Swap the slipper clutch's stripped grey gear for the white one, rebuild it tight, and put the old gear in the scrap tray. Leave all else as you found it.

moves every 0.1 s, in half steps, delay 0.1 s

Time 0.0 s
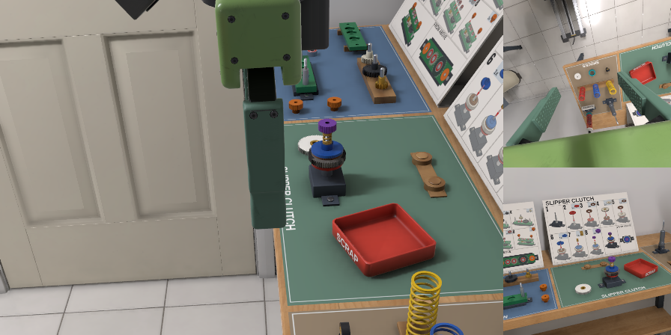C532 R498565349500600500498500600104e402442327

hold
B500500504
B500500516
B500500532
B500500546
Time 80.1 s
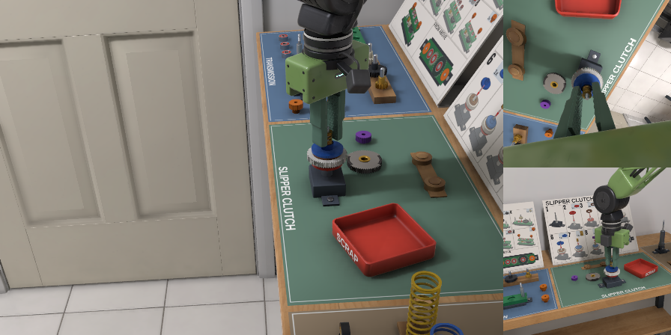C532 R520618447500600500412500452018e443488393

R500500500500544500500
hold
hold
R500500500500500500494
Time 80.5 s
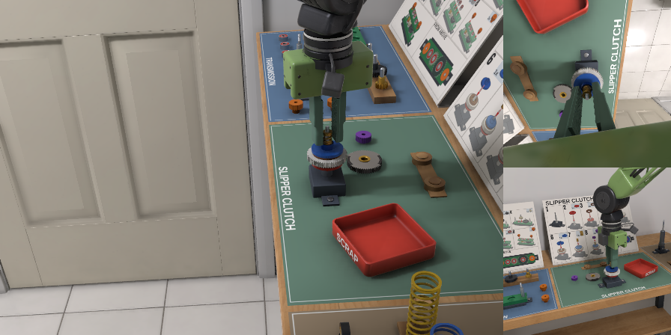C532 R520618447500600500403500477018e443488393

hold
hold
hold
R500500500500498500507
hold
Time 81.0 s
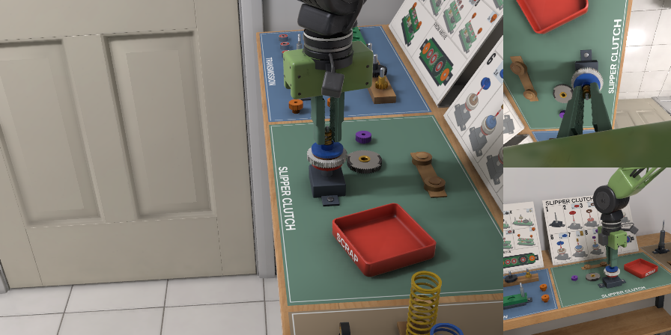C532 R520618447500600500403500477013e443488393

hold
hold
hold
hold
R500472500
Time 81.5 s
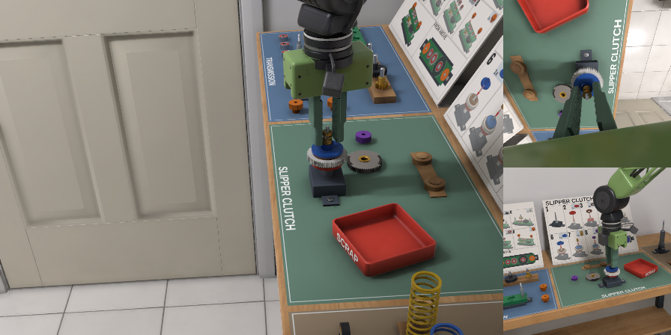C532 R520618447500600500403500476020e443488393

R501446503500498500515
R508444515500482500500
R520468532499462502500
R530492552499442502500
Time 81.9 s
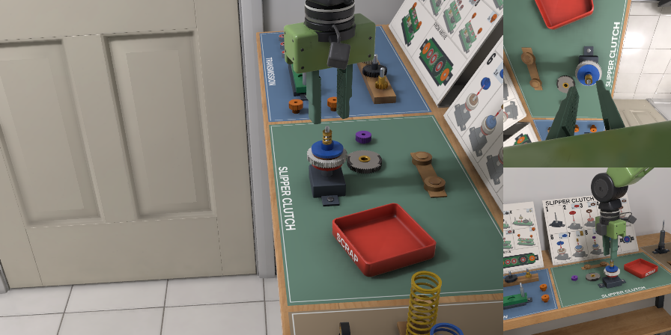C532 R521608449500600500406500467035e440485392

R539508566500430500500
R543526572500426500500
R541536571500424500500
R538544568503424499500
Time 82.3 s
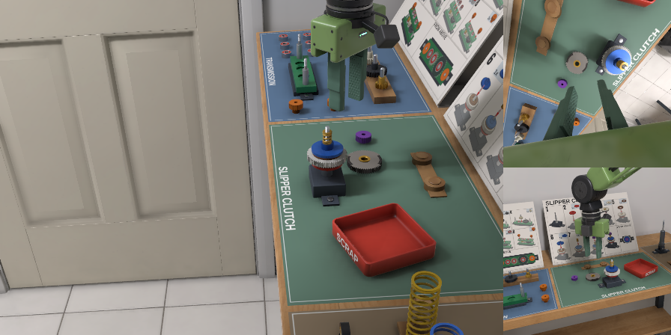C532 R530611463499600499435499424035e446496400

R537550562503424499500
R532552549501424498500
R523552540500424500500
R515542525500424500500
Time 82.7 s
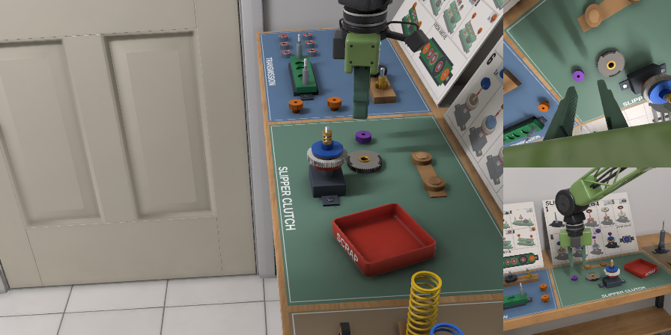C532 R537623476499600499494499400035e454515411

R508532515503428499500
R504522506503444499500
R503516504500462500500
R499512502500482500500
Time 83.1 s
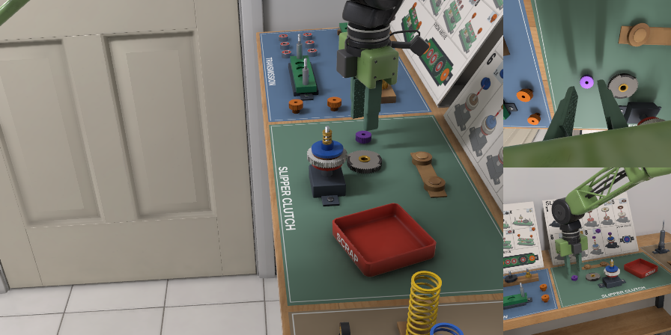C532 R539628478500600500534500406035e455519413

R500508500
hold
R500506500500500500500
hold
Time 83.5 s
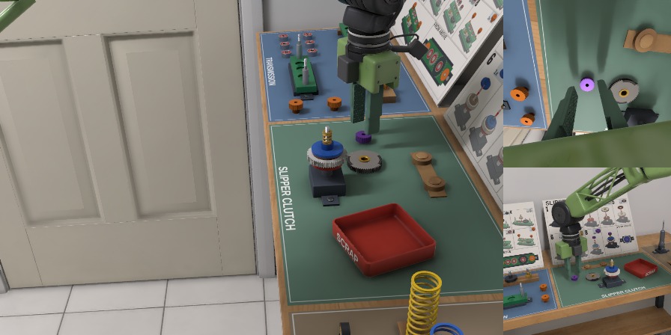C532 R539630479500600500538500408035e456520413

hold
hold
R500514500
R500526500
R500528500
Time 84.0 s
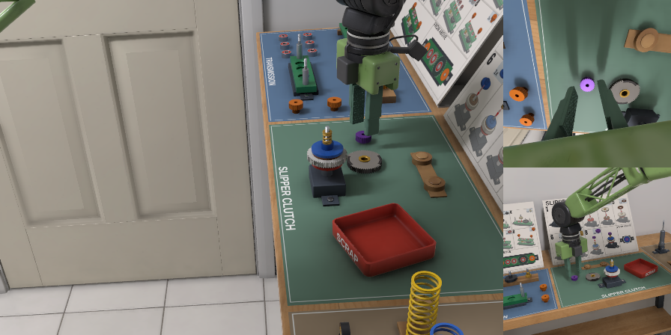C532 R538631479500600500538500408035e456521413

R500520500
R500514500
R500508500
R500502500
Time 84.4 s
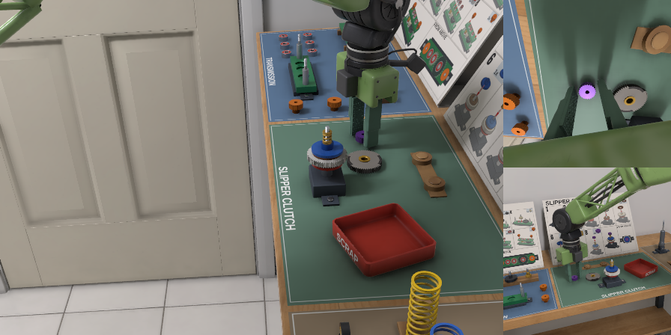C532 R538636479500600500538500408035e457523414

hold
hold
R500500500500500500477
hold
hold
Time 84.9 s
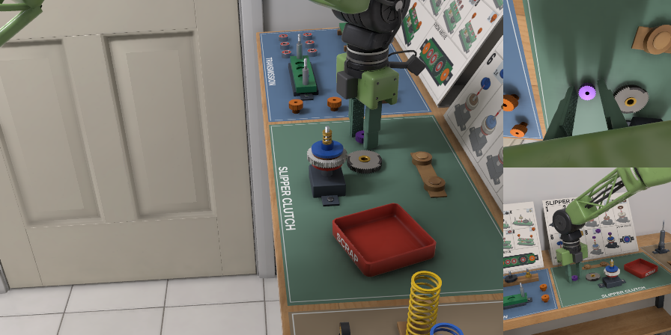C532 R538637479500600500538500408030e457523414

hold
hold
hold
hold
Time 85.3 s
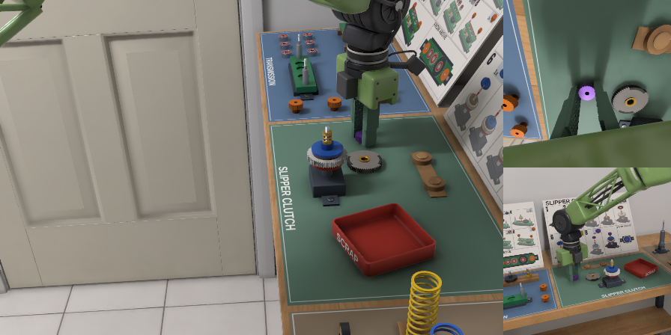C532 R538637479500600500538500408024e457523414

hold
R500486500
R497470496
R490448484
R482436469
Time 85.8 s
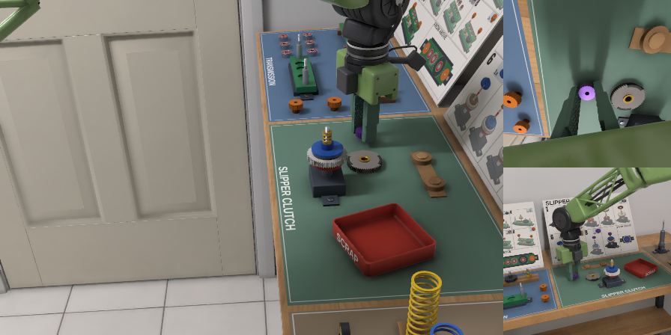C532 R538633478500600500538500408024e456521413

R472430453
R466434441
R463440435
R461444430
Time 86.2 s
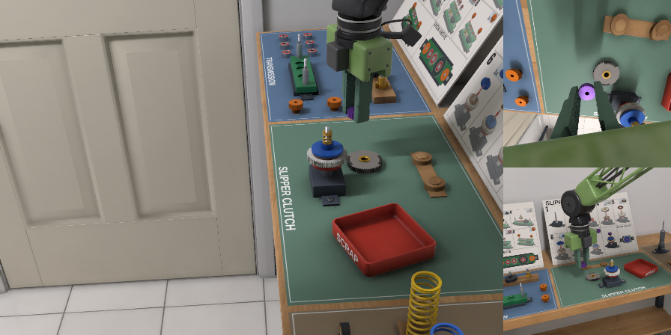C532 R533619469500600500538500408024e450505406

R458452426
R457460428
R464476440
R474494454
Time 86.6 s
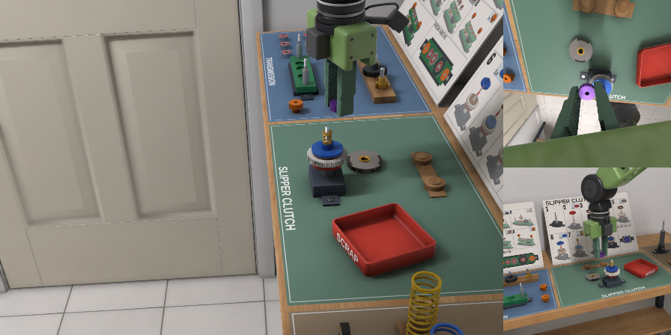C532 R524609453500600501538501408024e442488395

R486508473
R494512490
R498508499
hold
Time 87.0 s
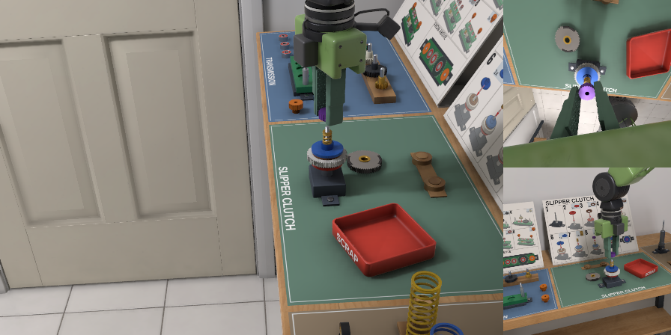C532 R520609447500600500538500408024e440484391

hold
R500510500
R500518500
R500516500
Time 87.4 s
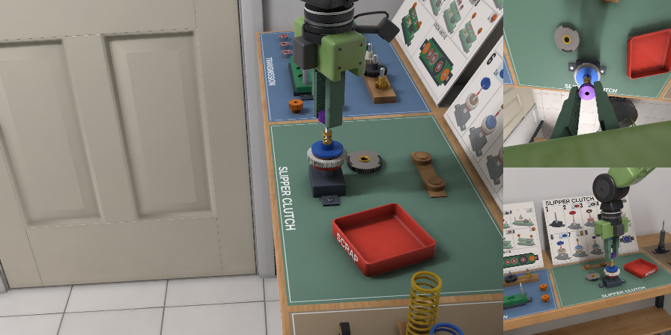C532 R520610447500600500538500408024e440485391

R500510500
hold
hold
R500504500500534500500
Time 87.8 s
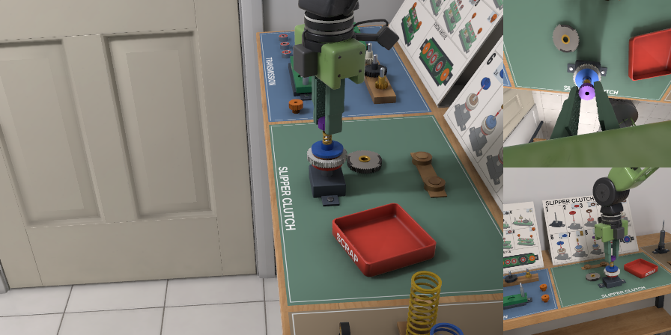C532 R520612447500600500538500408024e441485392

R500504500500568500500
R500504500498580499500
R500504500498582499500
R500504500500584500500
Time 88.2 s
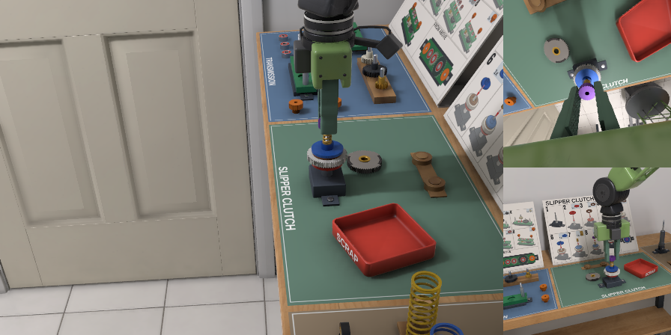C532 R520612447500600500484500401024e441485392

R500504500500584500500
R500504500500582500500
R500504500500582500500
R500504500500584500500
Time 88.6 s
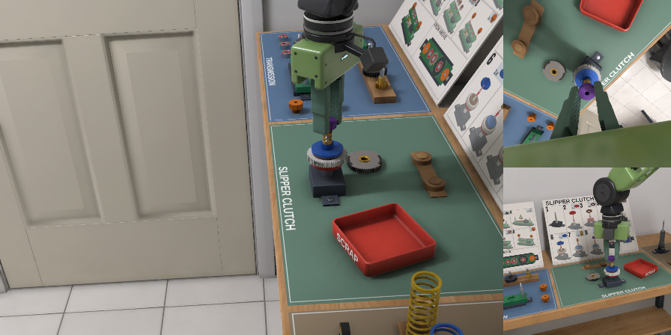C532 R520612447500600500436500424024e441485392

R500504500500584500500
R500504500500584500500
R500504500500582500500
R500504500500582500500
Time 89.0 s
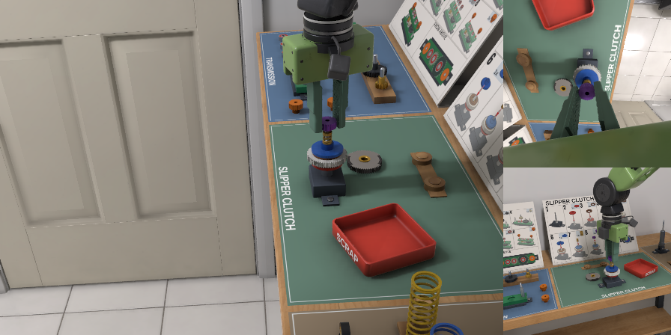C532 R520612447500600500403500476024e441485392

R500504500500584500500
R500504500500584500500
R500504500500582500500
R500504500500582500500
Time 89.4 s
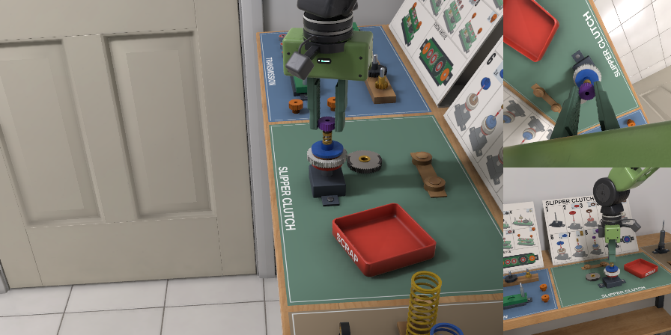C532 R520612447500600500410500543024e441485392

R500504500500584500500
R500504500500584500500
R500504500500582500500
R500502500500582500500
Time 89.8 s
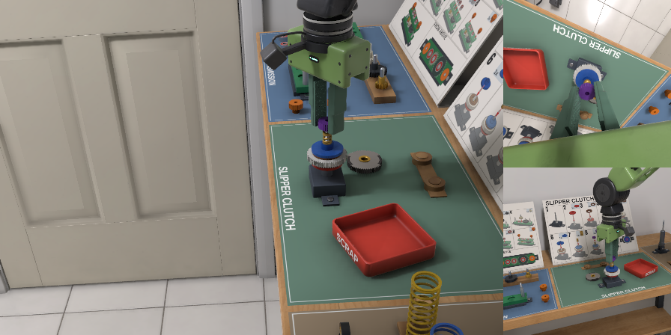C532 R520612447500600500452500588024e441485392

R500502500500584500500
R500502500500584500500
R500504500500582500500
R500502500500582500500
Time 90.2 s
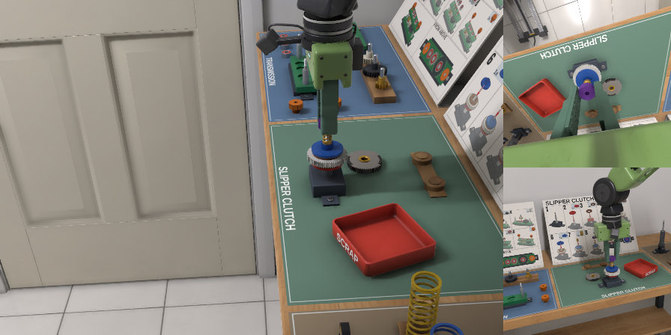C532 R520612447500600500505500600024e441485392

R500502500500582500500
R500502500500582500500
R500502500500582500500
R500502500500582500500
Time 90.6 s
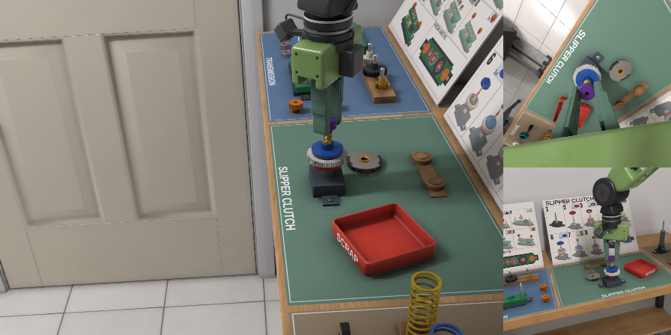C532 R520612447500600500562500578024e441485392

R500502500500582500500
R500502500500582500500
R500502500500582500500
R500502500500580500500
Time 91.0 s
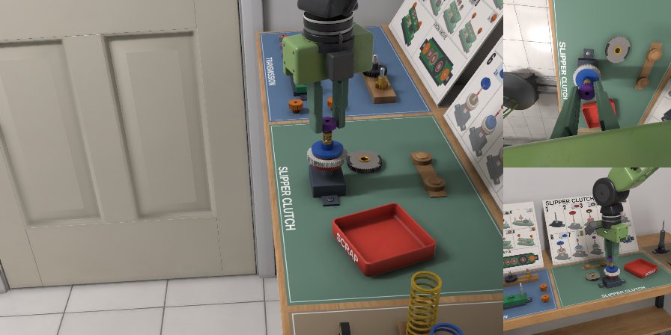C532 R520612447500600500596500528024e441485392

R500502500500580500500
R500502500500582500500
R500502500500582500500
R500502500500582500500
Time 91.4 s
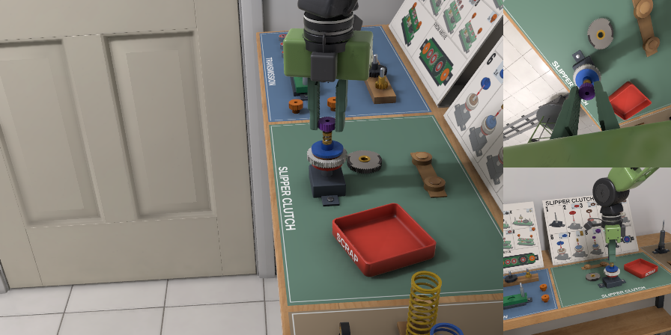C532 R520612447500600500594500467024e441485392

R500502500500572500500
R500502500500540500500
R500502500500512500500
R500502500500502500500
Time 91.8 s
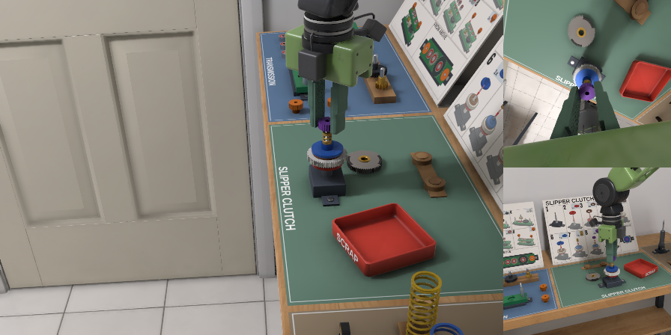C532 R520612447500600500573500432024e441485392

hold
hold
R500502500500498500510
R500502500500498500509
hold
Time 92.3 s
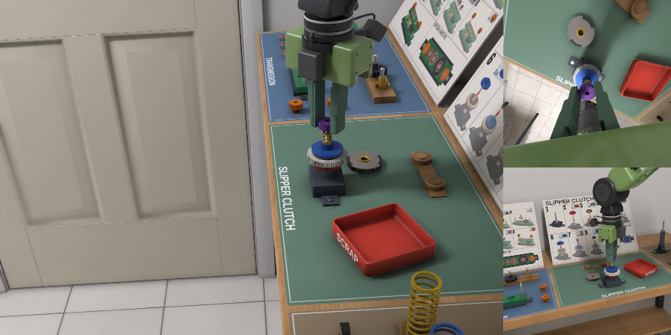C532 R520613447500600500573500432030e441486392

hold
R500500500500490500500
R500500500500460500500
R500500500500432500500
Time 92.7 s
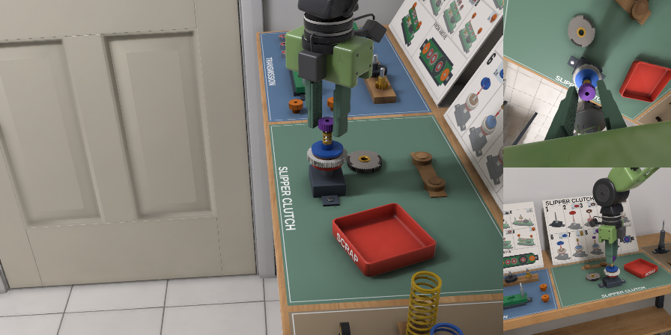C532 R520613447500600500578500437033e441486392

R500500500500420500500
R500500500500418500500
R500500500500418500500
R500500500500418500500
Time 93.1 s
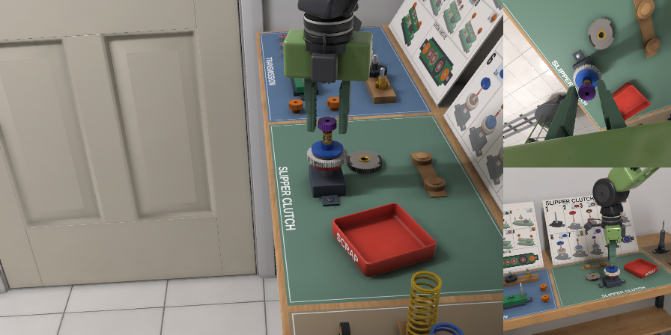C532 R520613447500600500599500484033e441486392

R500500500500420500500
R500500500500420500500
R500500500500418500500
R500500500500418500500
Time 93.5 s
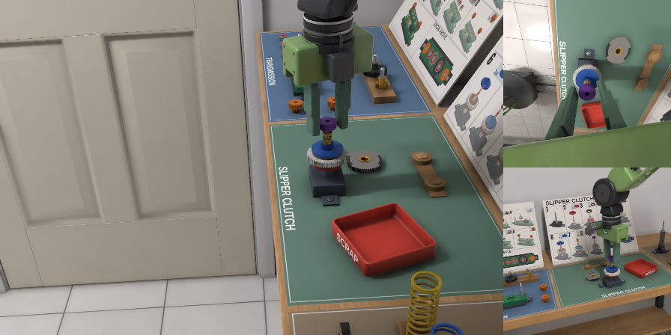C532 R520613447500600500586500551033e441485392

R500500500500420500500
R500500500500420500500
R500500500500418500500
R500498500500418500500
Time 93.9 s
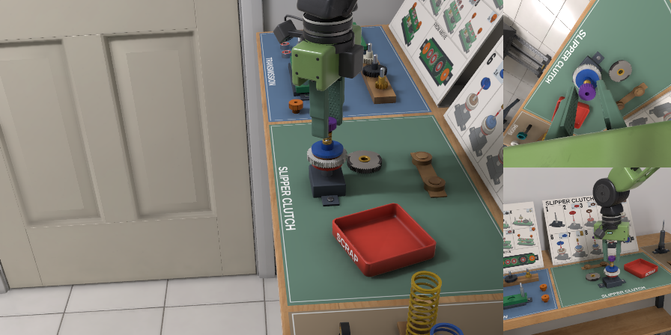C532 R520613447500600500541500591033e441485392

R500498500499420502500
R500500500499420502500
R502502501500418500500
R500500500500418500500
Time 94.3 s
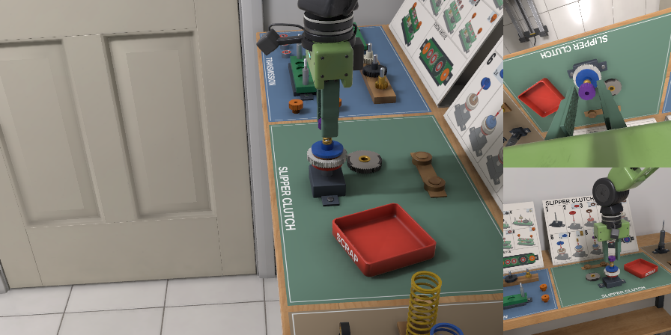C532 R520613447500600500488500599033e441486392

R500500500500420500500
R500500500500420500500
R500500500500420500500
R500500500500418500500
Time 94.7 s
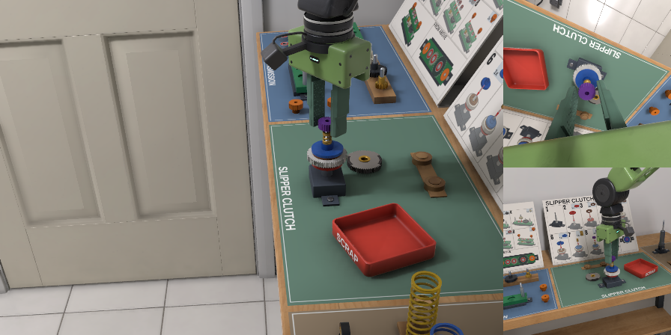C532 R520613447500600500433500574033e441486392

R500500500500418500500
R500500500500420500500
R500500500500420500500
R500500500500418500500
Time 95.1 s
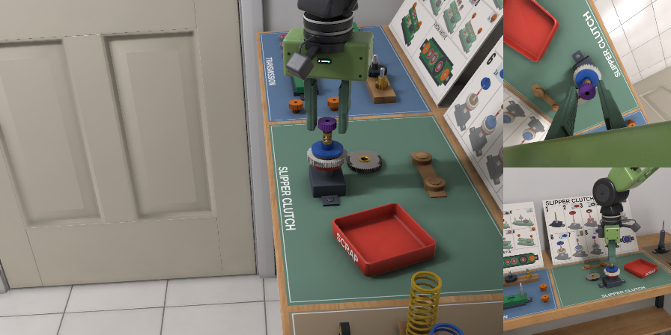C532 R520612447500600500403500522033e441485392

R500498500500418500500
R500500500500420500500
R500500500500420500500
R500500500500418500500
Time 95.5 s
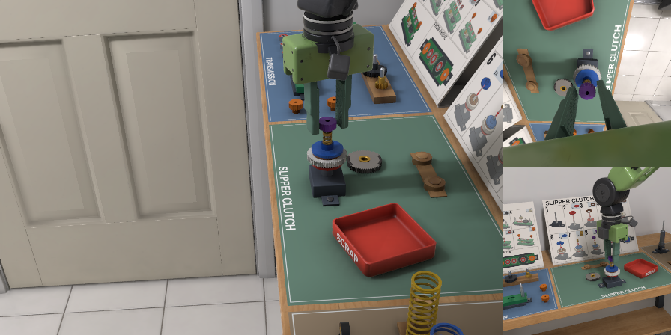C532 R520612447500600500408500462033e441485392

R500500500500418500500
R500500500500420500500
R500500500500420500500
R500498500500418500500
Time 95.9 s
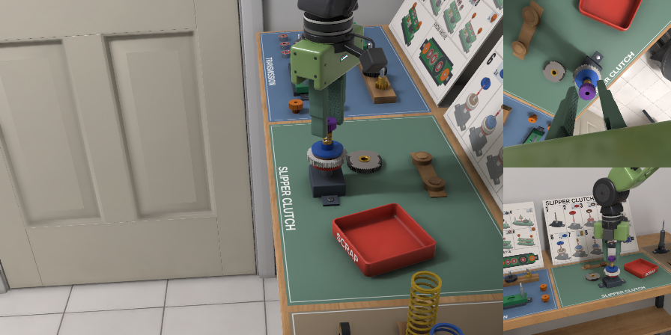C532 R520612447500600500447500415033e441485392

R500500500500418500500
R500500500500420500500
R500500500500420500500
R500500500500432500479
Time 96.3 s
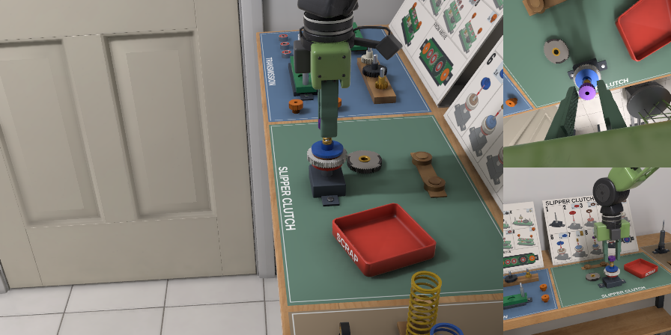C532 R520612447500600500513500401033e441485392

R500500500500460500500
R500500500500500500500
R500500500500544500500
R500500500500572500500
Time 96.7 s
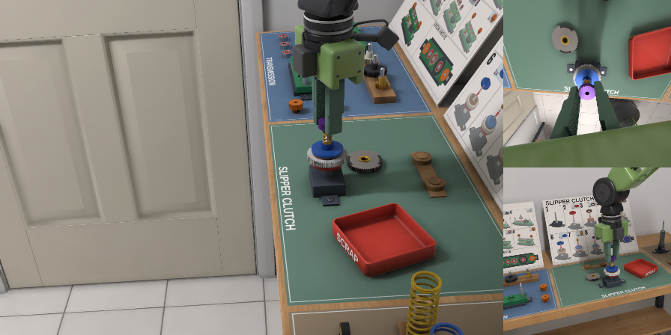C532 R520612447500600500534500406025e441485392

R500500500500580500500
R500500500500582500500
R500500500500582500500
R500500500500582500500
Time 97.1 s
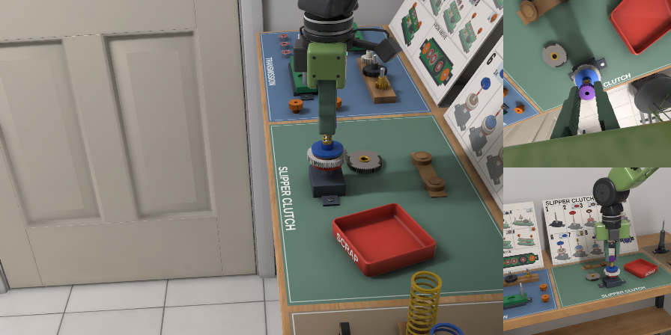C532 R520612447500600500477500403024e441485392

R500500500500582500500
R500500500500582500500
R500500500500582500500
R500500500500582500500
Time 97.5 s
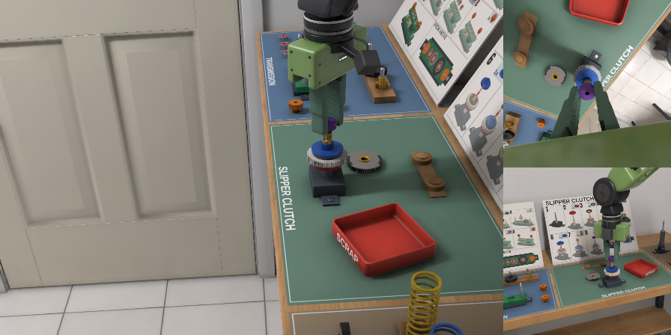C532 R520612447500600500425500434024e441485392

R500500500500582500500
R500500500500582500500
R500500500500582500500
R500500500500582500500
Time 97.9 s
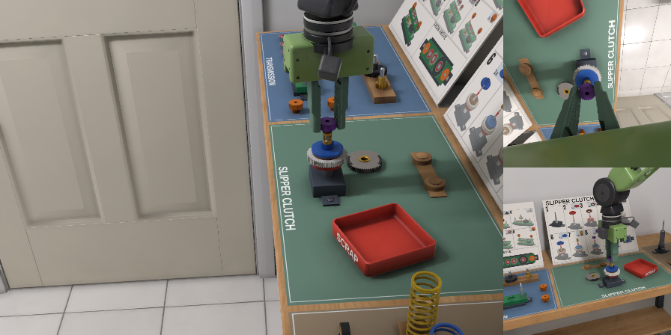C532 R520612447500600500400500490024e441485392

R500500500500580500500
R500500500500580500500
R500500500500582500500
R500500500500582500500
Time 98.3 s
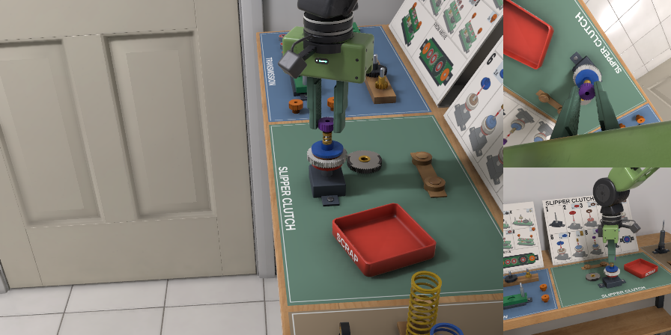C532 R520612447500600500413500549024e441485392

R500500500500582500500
R500500500500582500500
R500500500500582500500
R500500500500582500500
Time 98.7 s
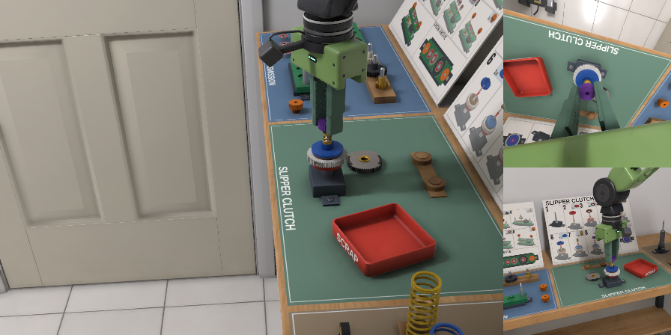C532 R520612447500600500458500591024e441485392

R500500500500582500500
R500500500500582500500
R500500500500582500500
R500500500500582500500
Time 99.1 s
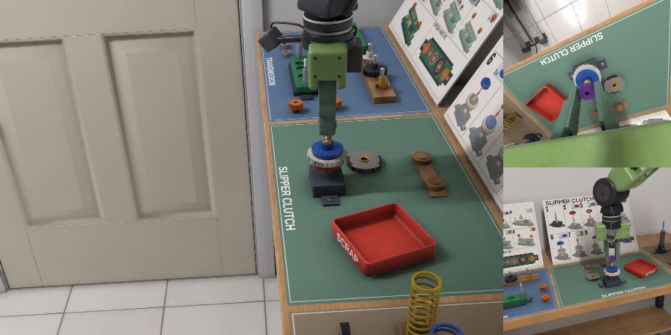C532 R520612447500600500526500596024e441485392

R500500500500582500500
R500500500500582500500
R500500500500582500500
R500500500500582500500
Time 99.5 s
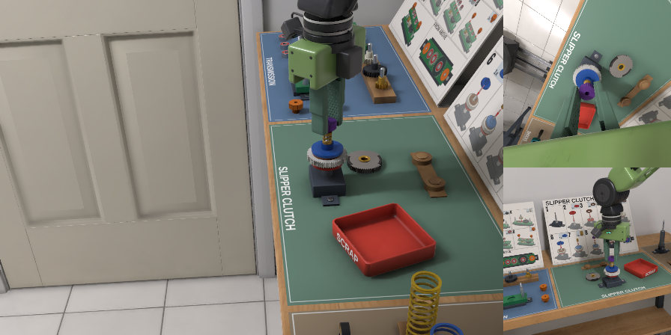C532 R520613447500600500578500563024e441485392

R500500500500582500500
R500500500500580500500
R500500500500580500500
R500500500500582500500
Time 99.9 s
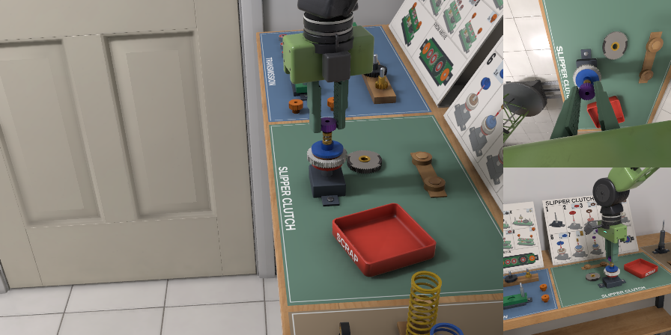C532 R520613447500600500599500514024e441485392

R500500500500582500500
R500500500500582500500
R500500500500582500500
R500500500500560500500
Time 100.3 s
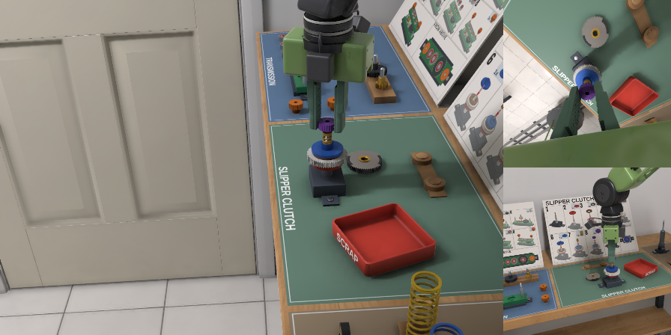C532 R520613447500600500585500447024e441485392

R500500500500528500500
hold
hold
R500500500500498500510
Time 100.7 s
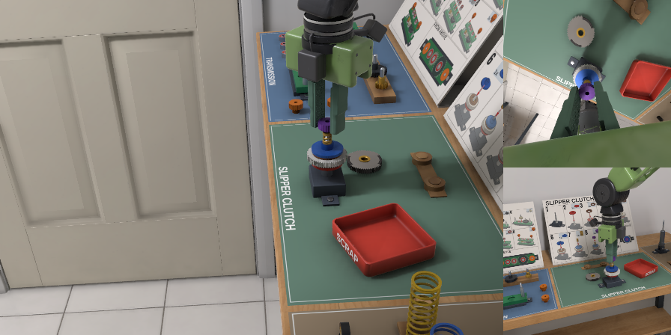C532 R520613447500600500573500431024e441485392

R500500500500498500509
R500500500500500500500
hold
R500500500500492500500
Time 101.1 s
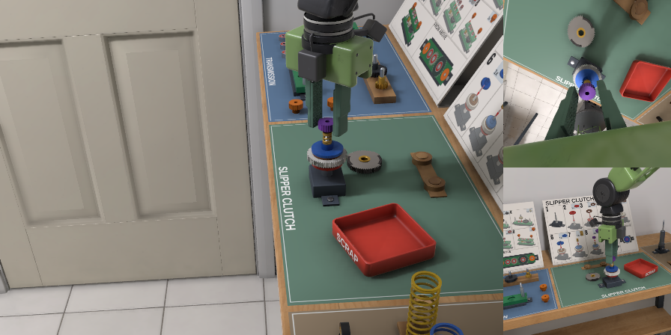C532 R520613447500600500573500432033e441485392

R500500500500462500500
R500500500500434500500
R500500500500422500500
R500500500500418500500
